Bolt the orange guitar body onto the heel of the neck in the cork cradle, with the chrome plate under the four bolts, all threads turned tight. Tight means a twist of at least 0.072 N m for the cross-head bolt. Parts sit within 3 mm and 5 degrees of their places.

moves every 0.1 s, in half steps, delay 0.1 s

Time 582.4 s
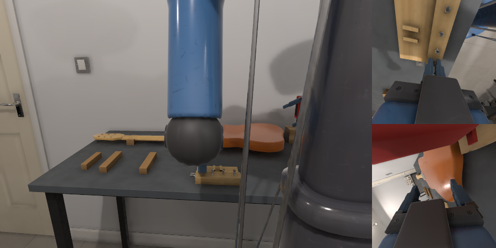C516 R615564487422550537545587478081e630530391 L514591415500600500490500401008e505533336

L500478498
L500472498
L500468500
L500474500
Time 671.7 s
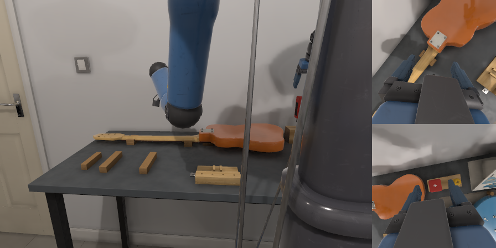C516 R639533506506588547599500488070e624521409 L503558489546580539538522410094e499534393

done
